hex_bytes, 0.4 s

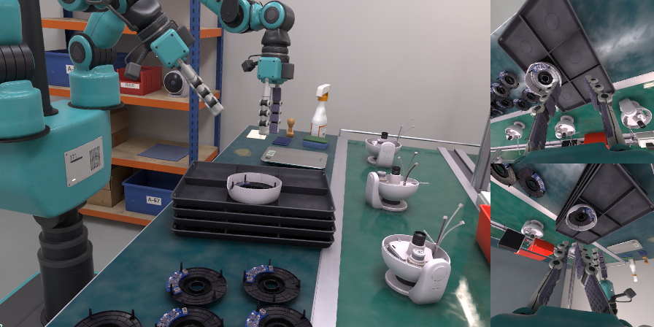R -56 170 797, 60 78 18, -27 -1 96, 14. L 73 256 975, -1 99 -16, 45 15 88, 50. Camera 477, 2 34 94, 100 -5 0

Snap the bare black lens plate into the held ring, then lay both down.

7FF801801800800800E118018117F580080080091A
